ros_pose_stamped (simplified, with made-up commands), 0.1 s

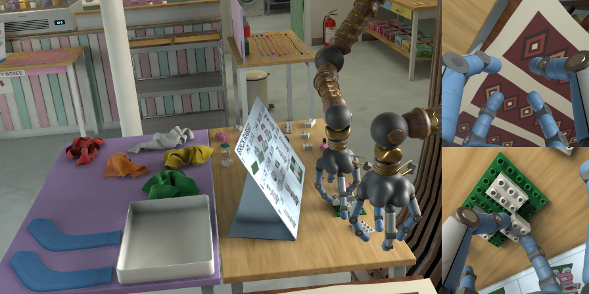R 452 288 39, 0 2 -100, 100 -8 0, 26, tips 0 -23 178, 115 0 177, 0 23 178, -124 0 174. L 449 692 160, 0 0 -100, -99 15 0, 60, tips 0 40 179, 40 0 179, 0 -40 179, -40 0 179. Base. Camera 858 1739 909, -2 -91 -41, -99 6 -8
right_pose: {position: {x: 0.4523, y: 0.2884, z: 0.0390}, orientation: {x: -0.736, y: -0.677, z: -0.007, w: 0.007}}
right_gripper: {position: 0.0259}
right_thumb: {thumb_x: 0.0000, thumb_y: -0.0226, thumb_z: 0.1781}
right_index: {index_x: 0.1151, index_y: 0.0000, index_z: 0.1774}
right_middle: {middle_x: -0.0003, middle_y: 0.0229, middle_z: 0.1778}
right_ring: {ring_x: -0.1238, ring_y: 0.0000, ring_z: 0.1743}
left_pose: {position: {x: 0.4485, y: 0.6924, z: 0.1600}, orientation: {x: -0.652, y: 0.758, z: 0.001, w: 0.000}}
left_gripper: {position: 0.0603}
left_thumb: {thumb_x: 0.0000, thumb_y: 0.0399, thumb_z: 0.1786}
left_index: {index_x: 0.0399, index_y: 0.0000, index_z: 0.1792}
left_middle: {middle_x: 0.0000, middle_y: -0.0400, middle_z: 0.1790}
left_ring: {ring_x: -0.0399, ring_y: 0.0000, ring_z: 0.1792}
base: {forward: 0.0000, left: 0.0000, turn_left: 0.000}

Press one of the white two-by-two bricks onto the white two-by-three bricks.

right_pose: {position: {x: 0.4535, y: 0.2881, z: 0.0390}, orientation: {x: -0.735, y: -0.678, z: -0.007, w: 0.007}}
right_gripper: {position: 0.0105}
right_thumb: {thumb_x: 0.0000, thumb_y: -0.0016, thumb_z: 0.1651}
right_index: {index_x: 0.1170, index_y: 0.0000, index_z: 0.1764}
right_middle: {middle_x: -0.0003, middle_y: -0.0071, middle_z: 0.1588}
right_ring: {ring_x: -0.1298, ring_y: 0.0000, ring_z: 0.1703}
left_pose: {position: {x: 0.4486, y: 0.6922, z: 0.1597}, orientation: {x: -0.652, y: 0.758, z: 0.001, w: -0.001}}
left_index: {index_x: 0.0402, index_y: 0.0000, index_z: 0.1793}
left_middle: {middle_x: 0.0000, middle_y: -0.0402, middle_z: 0.1793}
left_ring: {ring_x: -0.0402, ring_y: 0.0000, ring_z: 0.1793}
base: {forward: -0.0001, left: 0.0000, turn_left: 0.000}
